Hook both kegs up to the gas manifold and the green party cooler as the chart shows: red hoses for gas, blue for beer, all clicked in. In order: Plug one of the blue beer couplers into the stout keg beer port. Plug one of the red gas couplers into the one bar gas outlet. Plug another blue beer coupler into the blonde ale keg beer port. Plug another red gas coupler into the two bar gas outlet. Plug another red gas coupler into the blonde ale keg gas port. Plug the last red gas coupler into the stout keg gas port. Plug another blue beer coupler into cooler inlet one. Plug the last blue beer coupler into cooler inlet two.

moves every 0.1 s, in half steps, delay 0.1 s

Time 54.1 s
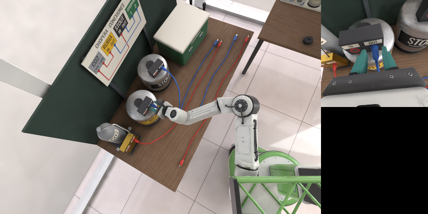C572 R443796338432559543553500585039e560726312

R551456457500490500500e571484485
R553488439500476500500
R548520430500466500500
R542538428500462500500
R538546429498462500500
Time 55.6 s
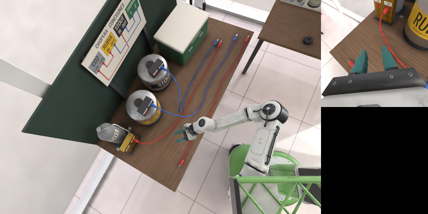C572 R474816289423559476470499595039e593741306

R521548445500462498500
R518548445500462500500
R518548447500460500500
R516546450500460498500
R516548450500462498500
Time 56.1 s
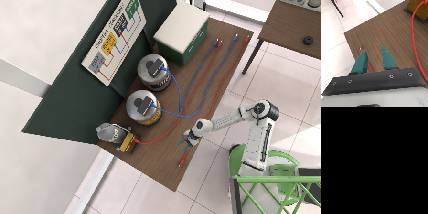C572 R480831273439560448435499576039e586747309

R516546452500464498500
R517542456500466500500e449518514
R514534464500472500500e455514512
R509522477500480500500e474516505
R505510487500488500500
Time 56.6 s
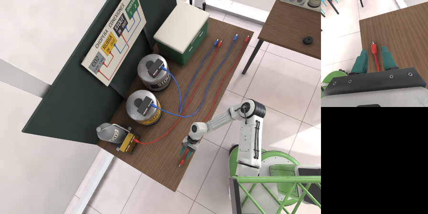C572 R484841261457560432416500554039e574753313

R502504496
hold
hold
R495506493
R490518483e494528499
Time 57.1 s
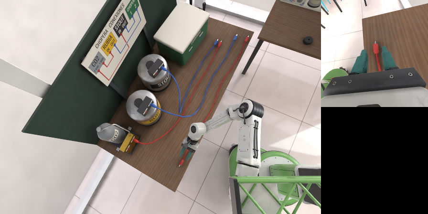C572 R484843260459560431414500551039e572754313

R482532472e484548498
R476542465500500498500e474550499
R478546466e470544500
R485542474
R492534485
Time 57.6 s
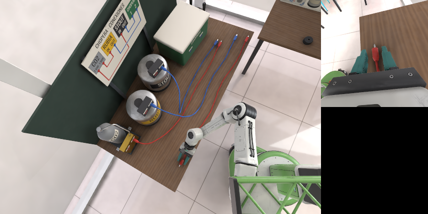C572 R480852253460560431414501550039e567765313

R497524492
R500514498
hold
hold
R500504500502500500462
hold
